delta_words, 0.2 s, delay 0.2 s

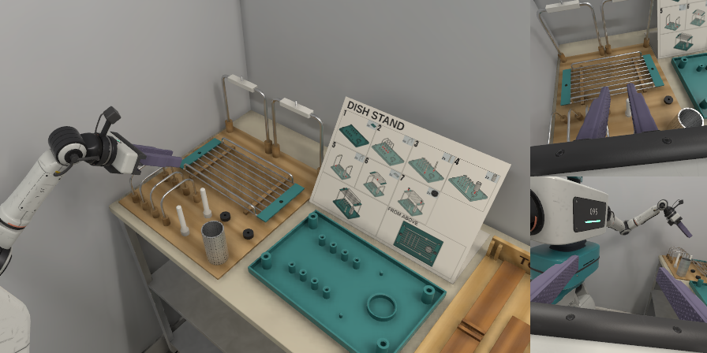R -1 743 143, -81 7 58, 59 2 81, 128. L -273 760 902, 61 61 51, 67 -5 -74, 29. Base. Camera 990, -4 68 73, 100 7 0

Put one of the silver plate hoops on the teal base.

R right 0 L right 5 down 82 away 51 ccw 5 tipleft 3
